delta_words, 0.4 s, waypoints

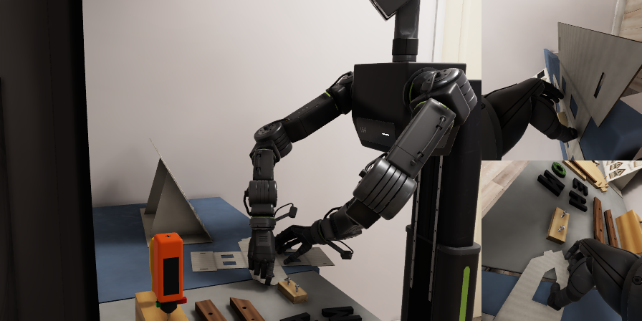R 69 478 1099, 1 97 26, -2 26 -97, 32, tips 13 9 91, 13 72 92, 5 36 63, -8 34 56, -18 33 50. L 122 476 1232, -76 64 -11, 19 7 -98, 59, tips 10 -4 104, 17 -75 105, 4 -75 105, -10 -76 102, -23 -77 91. Base. Camera 487, 0 17 99, 100 -1 0

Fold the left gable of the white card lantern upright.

R left 2 up 42 away 13 tipaway 0 close 2t500500500i500496499m500500500r500500500l499500500 L down 6 near 1 tipnear 1 tipright 1 open 1t511501501i506500500m500501500r500500500l500500500 B500500500
